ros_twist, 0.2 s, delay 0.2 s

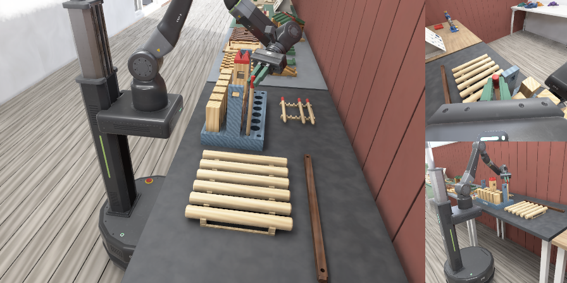R 481 -156 1074, -45 -74 -50, -86 52 0, 12. Base. Camera 487 -1086 1454, -12 82 -56, 99 15 1

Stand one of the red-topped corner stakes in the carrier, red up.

twist: {linear: {x: -0.003, y: -0.018, z: -0.062}, angular: {x: 0.06, y: -0.03, z: 0.00}}
gripper: {position: 0.000}
cmd_vel: {linear: {x: 0.000, y: 0.000}, angular: {z: 0.00}}
